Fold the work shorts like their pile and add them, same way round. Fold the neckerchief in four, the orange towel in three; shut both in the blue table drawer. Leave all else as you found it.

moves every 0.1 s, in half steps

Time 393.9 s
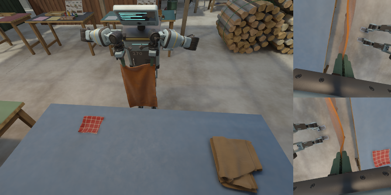C546 R452642474510599499493500400003e382599515 L505642471489599500507501600003e579612494

hold
hold
hold
hold
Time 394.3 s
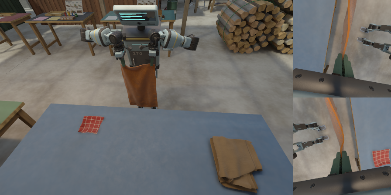C546 R452642474510599499493500400003e382599515 L505642471489599500507501600003e579612494

hold
hold
hold
hold
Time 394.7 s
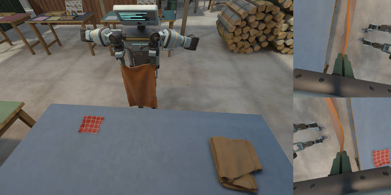C546 R452642474510599499493500400003e382599515 L505642471489599500507501600003e579612494

hold
hold
hold
hold
